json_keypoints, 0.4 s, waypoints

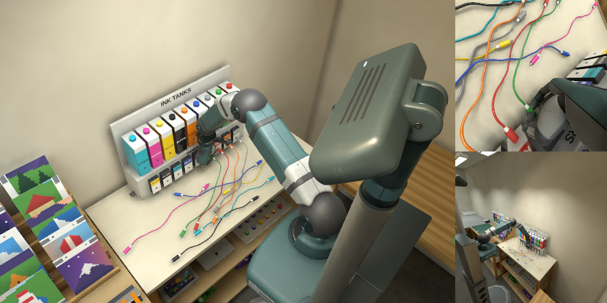R 629 -178 44, 15 -63 -76, 6 77 -63, 1, tips 15 35 106, 19 55 109, 6 45 62. Base. Camera -111 531 1197, 46 -50 -74, -73 -68 1
{"arm": {"points": [610.9, -102.4, 134.9, 628.7, -186.1, 50.2, 629.9, -170.2, 37.3], "thumb": [15.4, 34.7, 106.2], "index": [19.0, 55.3, 108.8], "middle": [6.2, 45.2, 62.2]}, "base": [0.0, 0.0, 0.000]}

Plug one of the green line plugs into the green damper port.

{"arm": {"points": [612.1, -101.0, 132.1, 633.2, -184.6, 48.1, 634.0, -169.2, 35.4], "thumb": [20.0, 60.2, 88.3], "index": [24.7, 30.1, 86.7], "middle": [6.1, 45.3, 62.1]}, "base": [0.3, 0.0, 0.001]}
